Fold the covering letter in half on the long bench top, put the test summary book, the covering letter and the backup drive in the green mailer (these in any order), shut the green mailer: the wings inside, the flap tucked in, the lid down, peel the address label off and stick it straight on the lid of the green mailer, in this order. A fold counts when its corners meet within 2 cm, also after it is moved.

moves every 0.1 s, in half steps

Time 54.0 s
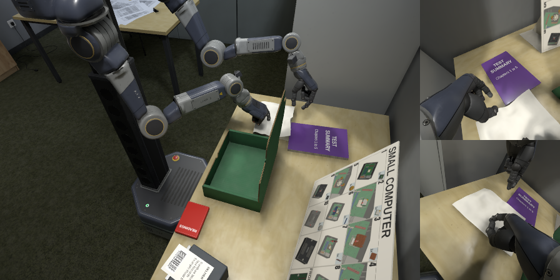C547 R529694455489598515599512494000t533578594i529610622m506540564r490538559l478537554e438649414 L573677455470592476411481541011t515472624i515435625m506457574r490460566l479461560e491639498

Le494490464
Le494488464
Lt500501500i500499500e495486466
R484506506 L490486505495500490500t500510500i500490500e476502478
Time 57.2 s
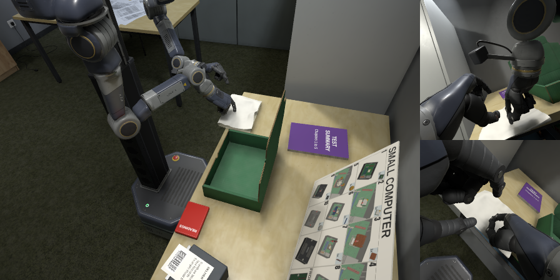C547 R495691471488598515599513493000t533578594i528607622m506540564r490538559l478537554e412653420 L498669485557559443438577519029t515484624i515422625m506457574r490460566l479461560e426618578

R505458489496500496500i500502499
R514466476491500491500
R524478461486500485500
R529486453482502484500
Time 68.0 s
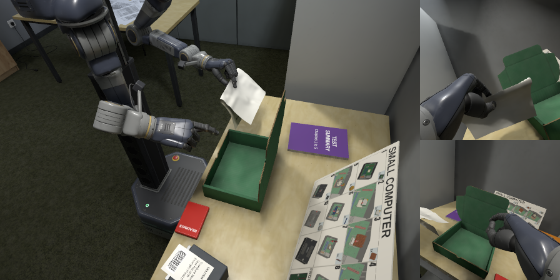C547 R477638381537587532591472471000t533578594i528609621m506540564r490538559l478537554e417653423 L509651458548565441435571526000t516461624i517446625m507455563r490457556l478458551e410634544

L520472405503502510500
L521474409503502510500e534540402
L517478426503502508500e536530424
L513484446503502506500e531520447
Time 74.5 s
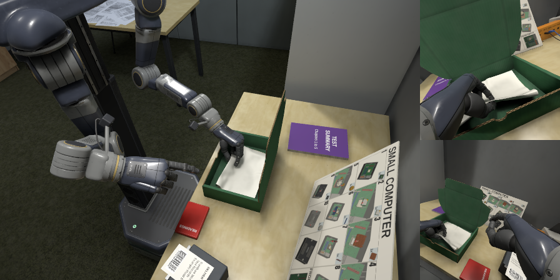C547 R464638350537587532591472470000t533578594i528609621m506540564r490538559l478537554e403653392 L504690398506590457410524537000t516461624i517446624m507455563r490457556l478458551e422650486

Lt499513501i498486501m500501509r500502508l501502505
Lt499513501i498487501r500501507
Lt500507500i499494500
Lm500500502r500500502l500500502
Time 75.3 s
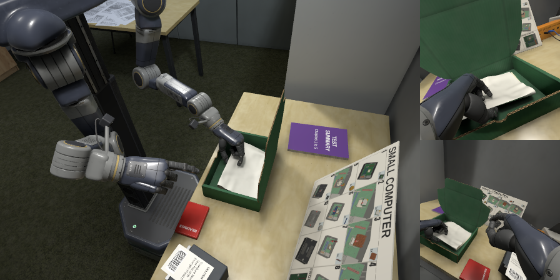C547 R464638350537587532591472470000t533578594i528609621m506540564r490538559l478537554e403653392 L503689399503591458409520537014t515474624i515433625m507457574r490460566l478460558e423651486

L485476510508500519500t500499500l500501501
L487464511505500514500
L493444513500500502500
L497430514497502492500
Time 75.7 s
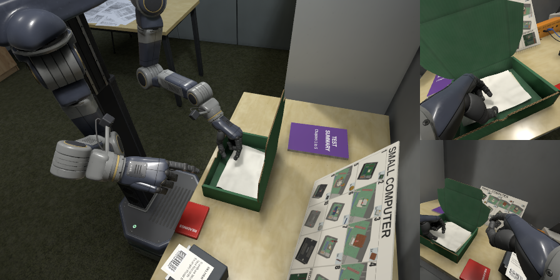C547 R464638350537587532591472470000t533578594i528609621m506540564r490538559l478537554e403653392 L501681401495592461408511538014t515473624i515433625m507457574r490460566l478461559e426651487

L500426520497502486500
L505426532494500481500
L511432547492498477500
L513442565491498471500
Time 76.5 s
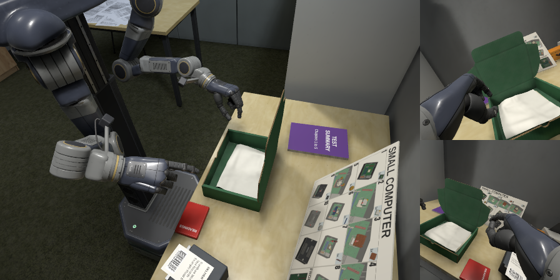C547 R464638350537587532591472470000t533578594i528609621m506540564r490538559l478537554e403653392 L506657423528583452418547533013t515473624i515433625m507457574r490460566l478461559e402642493

L519468590495496466500
L516470581495496470500e493478587
L513478565495496474500e505476590
L511486547496496482500e517478585
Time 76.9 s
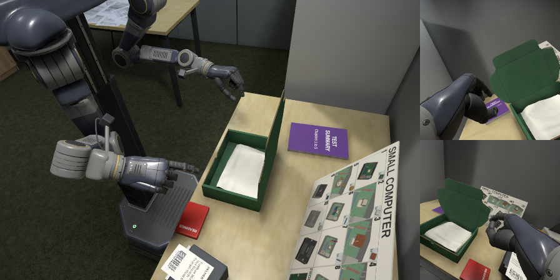C547 R464638350537587532591472470000t533578594i528609621m506540564r490538559l478537554e403653392 L511649442550570450432568528013t515473624i515433625m507457574r490460566l478461559e401637512

L506494523499498492500e515488549
L501498506e503498512
L498500500
hold
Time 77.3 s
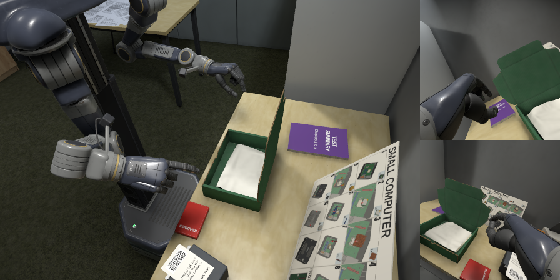C547 R464638350537587532591472470000t533578594i528609621m506540564r490538559l478537554e403653392 L513648445553568450435571527013t515473624i515433625m507457574r490460566l478461559e403636518

B500503500
B501513500
B503528500
B504542500
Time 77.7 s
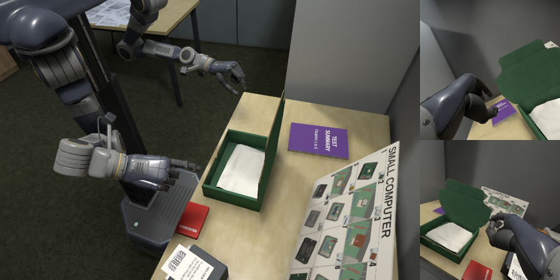C547 R466638353538587533591472470000t533578594i528609621m506540564r490538559l478537554e406653397 L514647448553569450435571528013t515473624i515433625m507457574r490460566l478461559e406636523

L505504514498500500500 B505550500
B505551500
B505545500
B503533499
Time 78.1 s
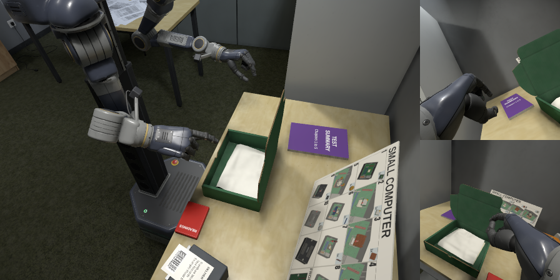C547 R477637375537587532591472471000t533578594i528609621m506540564r490538559l478537554e416653416 L526648470553568449434571527013t515473624i515433625m507457574r490460566l478461559e416636543

B501516499
hold
hold
hold
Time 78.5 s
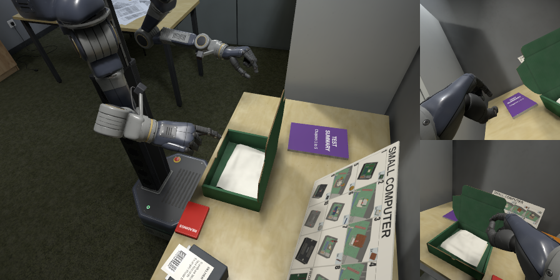C547 R478638377537587532591472470000t533578594i528609621m506540564r490538559l478537554e418653419 L527648472553568450435571528013t515473624i515433625m507457574r490460566l478461559e418636546

hold
hold
hold
hold
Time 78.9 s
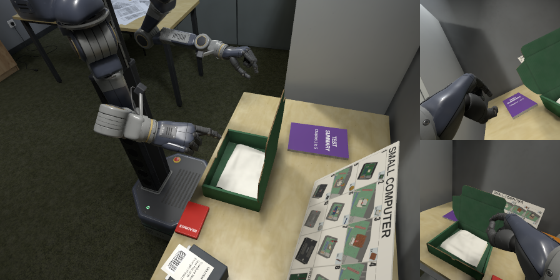C547 R478638377537587532591472470000t533578594i528609621m506540564r490538559l478537554e418653419 L527648472553568450435571527013t515473624i515433625m507457574r490460566l478461559e418636546

hold
hold
Lt500504501i500494501m499499502
Lt500521502i500479500m499494515r500500506l501501503
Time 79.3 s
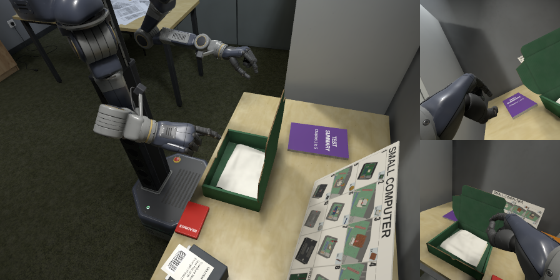C547 R478638377537587532591472470000t533578594i528609621m506540564r490538559l478537554e418653419 L527648472553568450435571527015t515474624i515432625m507457574r490460566l478461559e418636546

Lt499541497i499455492m497466538r498485535l501499519
Lt500551487i504449484m496436537r496448548l496473543
Lt500543481i506461483m499425518r497414531l489432535
Lt499525485m501447499r500428508l490420507
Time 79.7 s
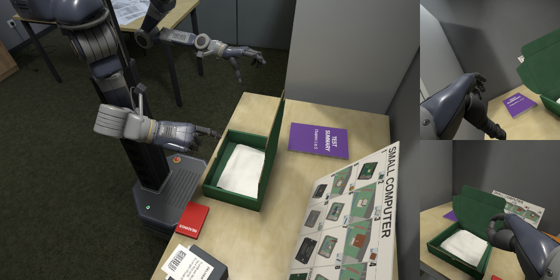C547 R478638377537587532591472470000t533578594i528609621m506540564r490538559l478537554e418653419 L527648472553568450435571527096t515525616i518379613m503399617r487414616l474437603e418636546

Lt501510492i503491494l493443486
Lt501504496m500488495r501485493l499474481
Lm500493497r500492495l501491491
L506504495504504498500l501495494
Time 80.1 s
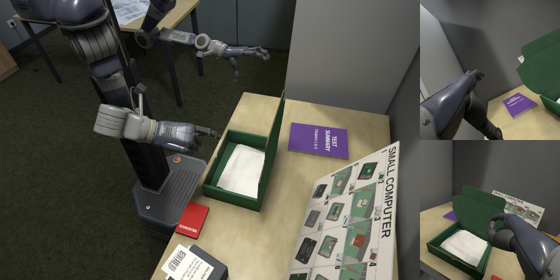C547 R478638377537587532591472470000t533578594i528609621m506540564r490538559l478537554e418653419 L527648472553568450435571527096t515536607i521370607m504371609r488371606l469377586e418636546

L517510486510510495500
L530518475516516494500
L539524468521520492500
L542526463523522490500
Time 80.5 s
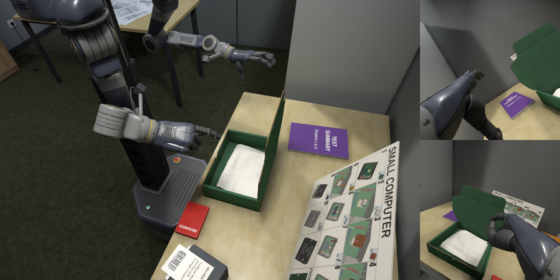C547 R478638377537587532591472470000t533578594i528609621m506540564r490538559l478537554e418653419 L533652467551571452442570542096t516537606i521370607m504370608r488369604l469375583e428642545

L544528463525524489500
L544528463525524489500
L544528461525524489500
L542528461525524489500l501500501
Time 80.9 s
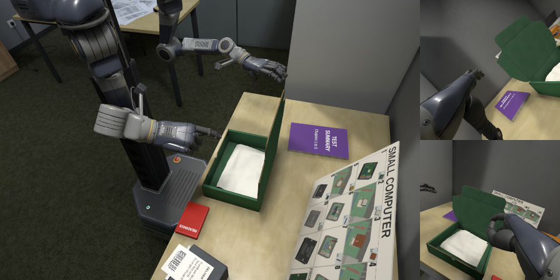C547 R478638377537587532591472470000t533578594i528609621m506540564r490538559l478537554e418653419 L542658460548576456455565562096t516537606i521370607m504370608r488369604l469375583e442650534

L542526461525524489500
L544528463523522490500l501500500
L544528463523524490500
L544528463525524487500l500499499
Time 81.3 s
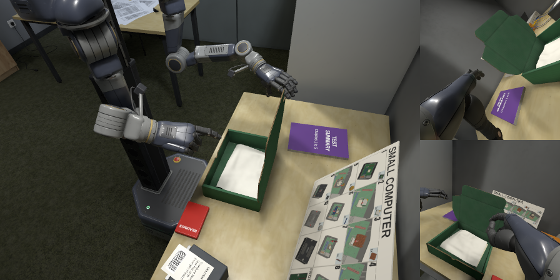C547 R478638377537587532591472470000t533578594i528609621m506540564r490538559l478537554e418653419 L553665450547580462475553581096t516537606i521370607m504370608r488369604l469375584e454653514

L544526461525524487500
L542528461525524489500
L542528463525524489500
L544526463525524489500
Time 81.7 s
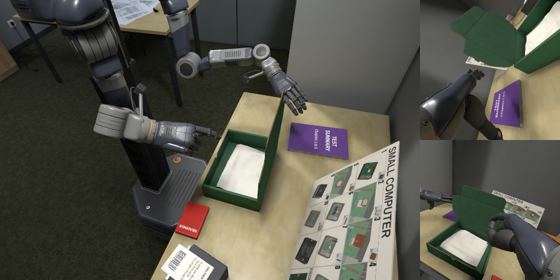C547 R478638377537587532591472470000t533578594i528609621m506540564r490538559l478537554e418653419 L563672441547582469495538592096t516537606i521370607m504370608r488369604l469375583e467650498

L544526461525524489500
L542526461525524489500
L542528463525522489500
L542528463523522490500
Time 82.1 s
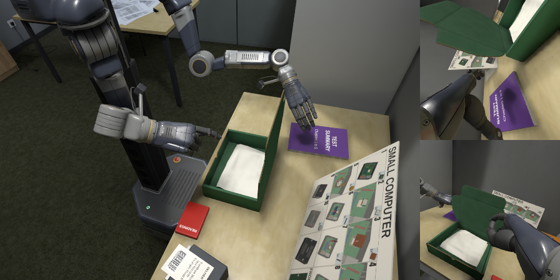C547 R478638377537587532591472470000t533578594i528609621m506540564r490538559l478537554e418653419 L573678433549584476515519597096t516537606i521370607m504370608r488369604l469375583e481643489

L541526466521522490500
L533520470519518490500
L522514480513514493500
L511508489508508497500
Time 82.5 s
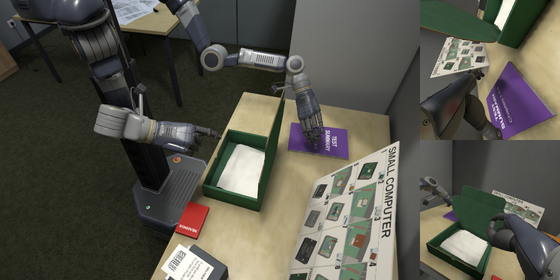C547 R478638377537587532591472470000t533578594i528609621m506540564r490538559l478537554e418653419 L580683427551584481528505596096t516537606i521370607m504370608r488369604l469375583e493635485

hold
hold
hold
hold
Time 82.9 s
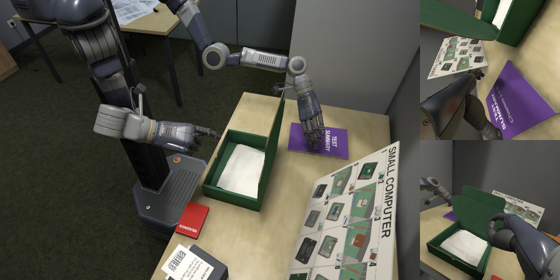C547 R478638377537587532591472470000t533578594i528609621m506540564r490538559l478537554e418653419 L581684426551584482530502595096t516537606i521370607m504370608r488369604l469375583e494634485

hold
L502514498
L504528496
L502534498
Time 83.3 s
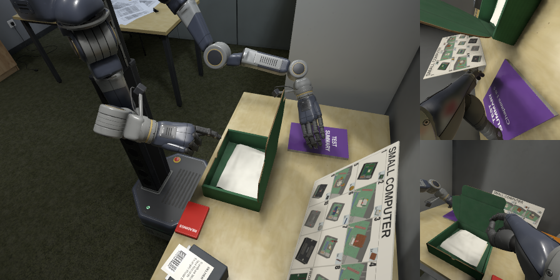C547 R478638377537587532591472470000t533578594i528609621m506540564r490538559l478537554e418653419 L581687425551584482530502595096t516537606i521370607m504370608r488369604l469375583e495633485

L500532500
L498532502
L498532502
L498532502
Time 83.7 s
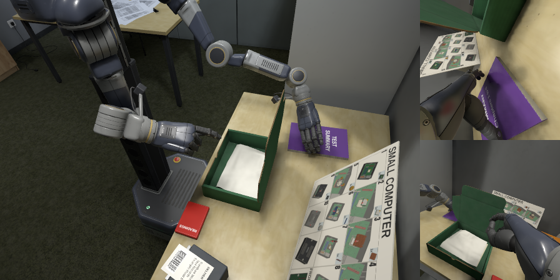C547 R478638377537587532591472470000t533578594i528609621m506540564r490538559l478537554e418653419 L582696425551584482530502595096t516537606i521370607m504370608r488369604l469375583e497632485

L498528502500498500500t500496504i500505505m500504504r500504504l501504505
L498514502t500495505i500506505m500505505r500505505
L494506505t501495505i500507505m500505504r500505505l501504505
L484506522i501502501m500505504r500505504l501504504
